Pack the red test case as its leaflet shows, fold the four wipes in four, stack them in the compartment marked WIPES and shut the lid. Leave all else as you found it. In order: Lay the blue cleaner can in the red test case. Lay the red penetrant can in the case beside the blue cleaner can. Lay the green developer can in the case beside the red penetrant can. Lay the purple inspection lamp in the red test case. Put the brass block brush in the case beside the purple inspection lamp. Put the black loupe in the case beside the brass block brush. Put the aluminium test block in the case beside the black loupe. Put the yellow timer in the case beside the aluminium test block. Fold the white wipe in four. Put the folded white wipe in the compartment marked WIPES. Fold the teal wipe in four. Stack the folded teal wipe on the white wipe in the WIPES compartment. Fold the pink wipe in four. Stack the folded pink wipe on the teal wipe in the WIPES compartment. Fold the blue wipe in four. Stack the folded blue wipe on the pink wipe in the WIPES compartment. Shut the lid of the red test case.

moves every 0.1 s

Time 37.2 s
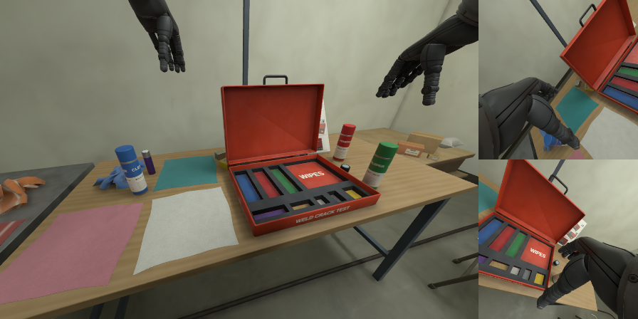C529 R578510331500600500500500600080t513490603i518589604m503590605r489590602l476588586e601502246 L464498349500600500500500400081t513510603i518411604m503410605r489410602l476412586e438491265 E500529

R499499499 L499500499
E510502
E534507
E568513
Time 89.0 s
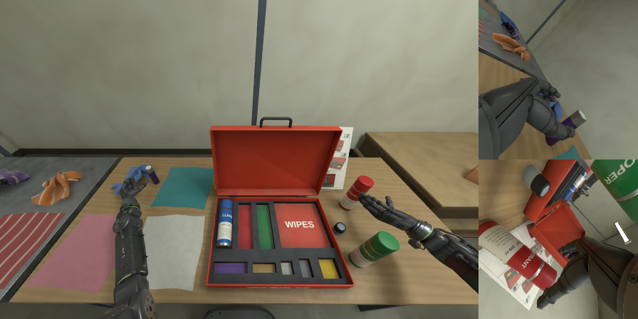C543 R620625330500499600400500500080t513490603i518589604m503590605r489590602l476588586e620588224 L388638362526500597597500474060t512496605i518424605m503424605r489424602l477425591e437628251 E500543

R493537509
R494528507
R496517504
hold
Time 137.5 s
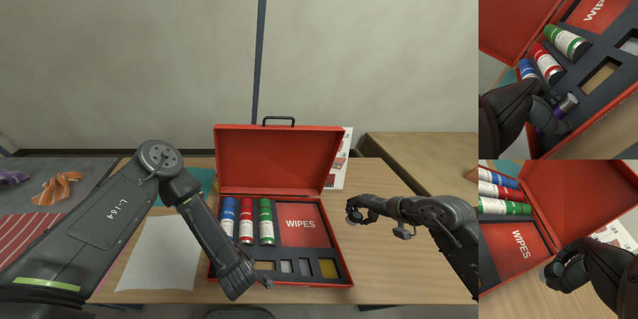C543 R594623312500600500458500591028t512518604i518559605m504560605r489553602l477555592e615596221 L498652285491598482496481402040t512486605i518434606m503433606r489435602l477433592e453562309 E500543

hold
Li500493500m500504499
hold
Rt503521494
L498501498m500505499
L498498498i500494500r501500500
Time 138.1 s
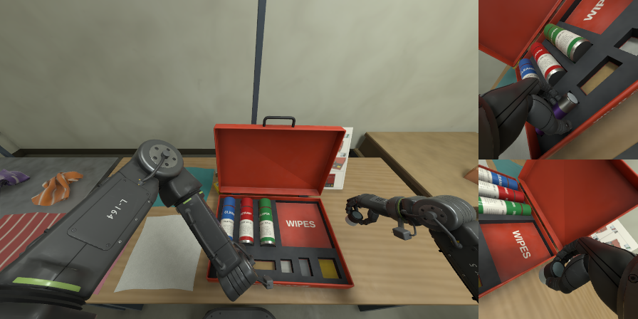C543 R594623312500600500458500591028t513518604i518559605m504560605r489553602l477555592e615596221 L498652285491598482496481402040t512486605i518434605m503433605r489435602l477433592e453562309 E500543

L498494499
L498488499i500495500m500506499
L498484500500501500500i500503500
L497480501500501499500i500506500
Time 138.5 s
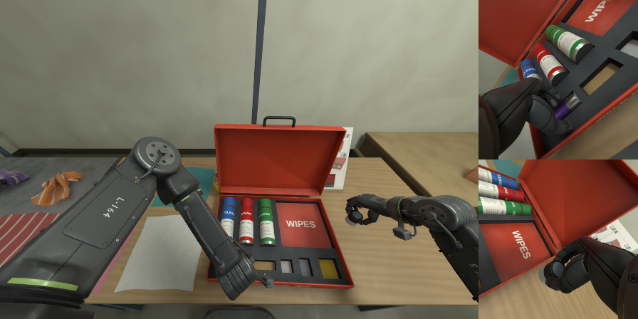C543 R594623312500600500458500591028t513518604i518559605m504560605r489553602l477555592e615596220 L498649285490598481496481402040t512486605i518429605m503438605r490435602l477433592e452560309 E500543

L494478506500504498500t500507500i500499500m500491501r500493500l500493500
L487475513500508498500t500511500i500492500m500486501r500489500l500492500e475469501
L480473520500513497500i500492500e465460498
L474471525500516496500m500493500l500496499
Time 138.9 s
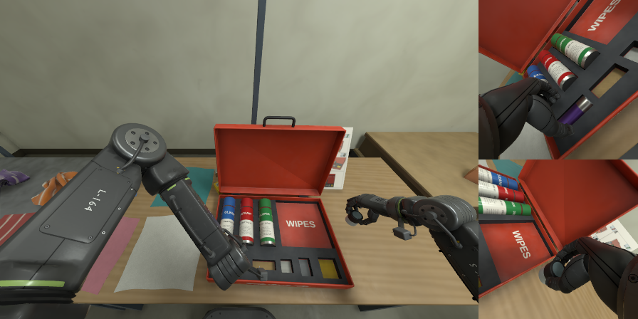C543 R594623312500600500458500591028t513518604i518559605m504560605r489553602l477555592e614596221 L494641288491598482488481403056t512495605i518426605m503427606r490425602l477425592e445551309 E500543

L471470528500518496500
L470469529500519495500m500499500e434463481
L473472526500518496500e433475478
L477477522500515496500e440489477
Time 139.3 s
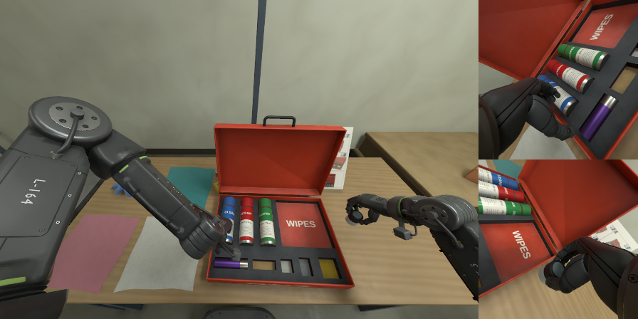C543 R594622312500600500458500591028t513518604i518559605m504560605r489553602l477555592e615596221 L486631298492598483467482407060t512497605i518425605m503424605r490424602l477423591e425538304 E500543

L484484515500510497500e456496482
L491491509500506498500
hold
hold
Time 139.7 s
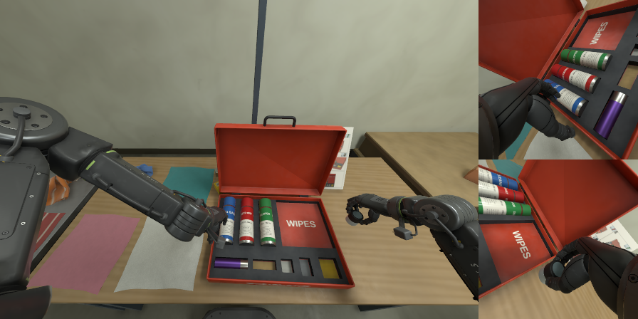C543 R594622312500600500458500591028t513518604i518559605m504560605r489553602l477555592e615596221 L482627302493598484458483411060t512497605i518425605m503424605r490424602l477422591e414537300 E500543

L499500499
hold
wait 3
L498500499
hold
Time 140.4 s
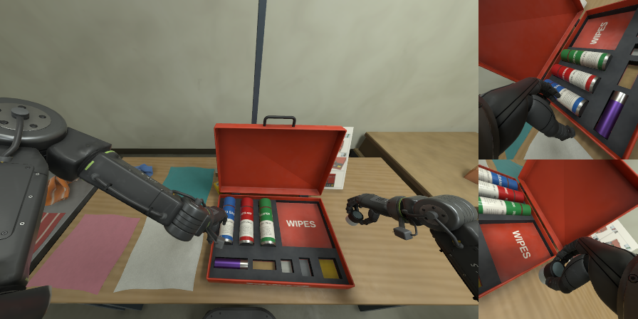C543 R594622312500600500458500591028t513518604i518559605m504560605r489553602l477555592e615596221 L482627302493598484458483411060t512497605i518425605m503424605r490424602l477422591e413537300 E500543

hold
L499500499
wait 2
B500501498
B499503491
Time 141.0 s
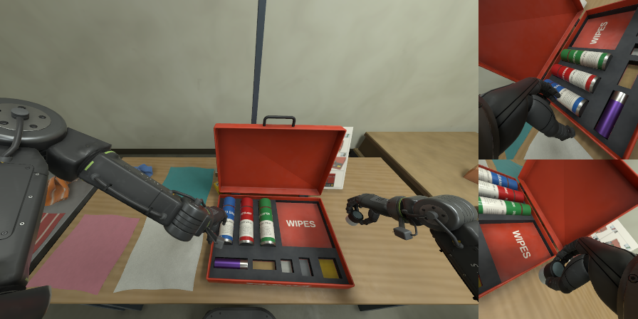C543 R594622312500600500458500591028t513518604i518559605m504560605r489553602l477555592e615596221 L481628302493598484458483411060t512497605i518425605m503424605r490424602l477422591e413537300 E500543

B498507481
B498511471
B497514461
B496517452
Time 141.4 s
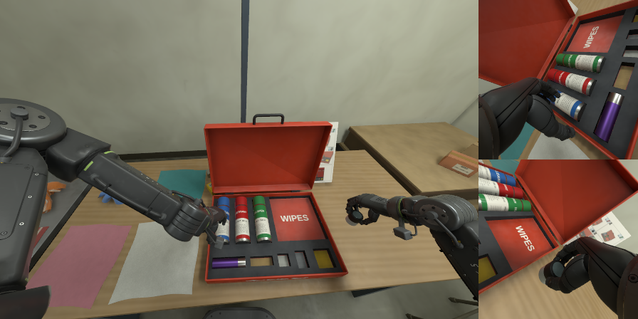C543 R594622312500600500458500591028t513518604i518559605m504560605r489553602l477555592e616596223 L481628302493598484458483411060t512497605i518425605m503424605r490424602l477422591e412537298 E500543

B496520444
B496523437
B496525431
B495527426
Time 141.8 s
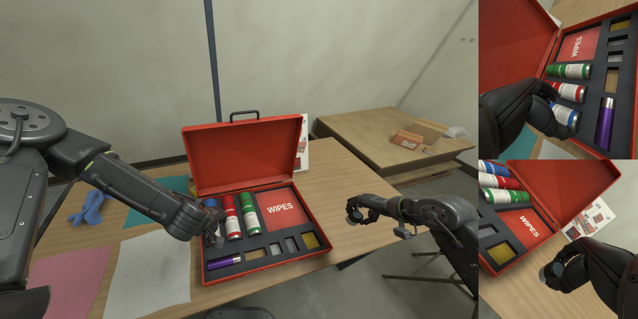C543 R594622312500600500458500591028t513518604i518559605m504560605r489553602l477555592e616596224 L481628302493598484458483411060t512497605i518425605m503424605r490424602l477422591e412537298 E500543

B495528422
B495529420
B495529419
B495529419
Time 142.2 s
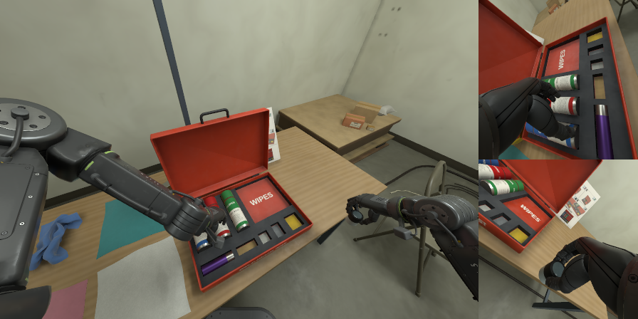C543 R594622312500600500458500591028t513518604i518559605m504560605r489553602l477555592e616596225 L481628302493598484458483411060t512497605i518425605m503424605r490424602l477422591e412537298 E500543

B495529420
B495528423
B495526427
B495524433
